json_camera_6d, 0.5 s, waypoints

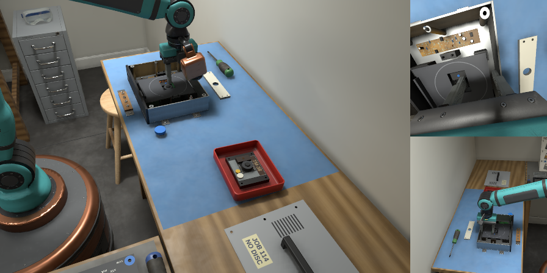R -84 -195 1093, -2 74 67, 92 -24 30, 59. Camera 633, 3 -74 -67
{"arm": {"position": [-0.084, -0.195, 1.093], "rotation": [-0.381, -0.627, 0.680, 0.924, -0.239, 0.298], "gripper": 0.059}}

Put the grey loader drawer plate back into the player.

{"arm": {"position": [-0.024, -0.232, 1.074], "rotation": [-0.380, -0.626, 0.681, 0.925, -0.239, 0.296], "gripper": 0.059}}
